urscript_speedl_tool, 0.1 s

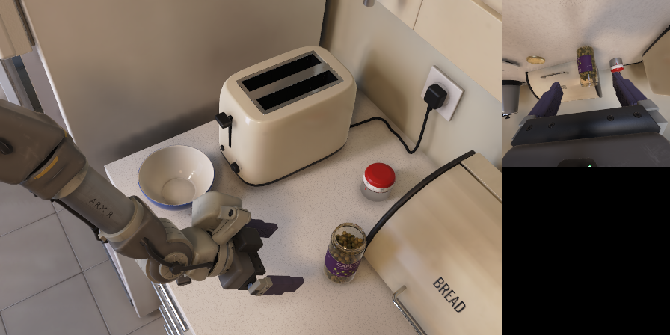R 62 762 410, 76 59 28, -36 2 93, 94. Camera 1808, 2 79 61, 100 -2 0

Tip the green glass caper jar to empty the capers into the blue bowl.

speedl(in_tool([0.018, 0.006, 0.117, 0.06, -0.43, 0.10]), a=5)
rq_move(0)
